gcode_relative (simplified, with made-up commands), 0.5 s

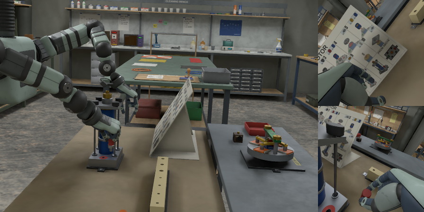R 471 -170 128, -3 52 -85, 100 8 1, 6, tips 13 26 104, 13 52 106, 6 38 53, -9 36 47. L 485 170 144, 0 0 -100, -100 2 0, 21, tips 13 -16 104, 13 -63 106, 5 -36 62, -9 -34 55. Base. Camera 677 -1355 502, -4 98 -21, 100 5 4

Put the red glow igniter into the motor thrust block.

T1 G91 G1 X-33.5 Y57.2 Z-33.4 A0.2 B0.2 C-3.9 S0.0
T2 G91 G1 X0.3 Y0.7 Z-0.3 A0.0 B0.0 C0.0 S21.2
